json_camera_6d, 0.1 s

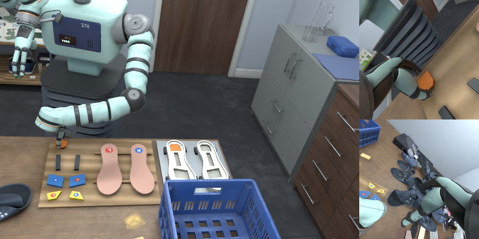R -444 -156 1043, -16 80 58, -10 57 -81, 81, tips 13 -10 103, 18 89 104, 3 90 105. L -454 82 1365, -16 80 58, 10 60 -79, 52, tips 13 -7 104, 18 -72 105, 3 -71 105. Base. Camera 961, 16 -80 -58
{"right": {"position": [-0.444, -0.156, 1.043], "rotation": [0.983, 0.182, 0.012, -0.096, 0.573, -0.814], "gripper": 0.081, "thumb": [0.013, -0.010, 0.103], "index": [0.018, 0.089, 0.104], "middle": [0.003, 0.090, 0.105]}, "left": {"position": [-0.454, 0.082, 1.365], "rotation": [0.983, 0.068, 0.169, 0.096, 0.600, -0.794], "gripper": 0.052, "thumb": [0.013, -0.007, 0.104], "index": [0.018, -0.072, 0.105], "middle": [0.003, -0.071, 0.105]}, "base": [0.000, 0.000, 0.000]}

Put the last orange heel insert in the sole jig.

{"right": {"position": [-0.444, -0.156, 1.043], "rotation": [0.983, 0.183, 0.013, -0.096, 0.573, -0.814], "gripper": 0.081, "thumb": [0.013, -0.010, 0.103], "index": [0.018, 0.089, 0.104], "middle": [0.003, 0.090, 0.105]}, "left": {"position": [-0.457, 0.090, 1.371], "rotation": [0.982, 0.072, 0.173, 0.096, 0.596, -0.797], "gripper": 0.047, "thumb": [0.013, -0.011, 0.104], "index": [0.018, -0.069, 0.105], "middle": [0.003, -0.068, 0.105]}, "base": [0.000, 0.000, 0.000]}
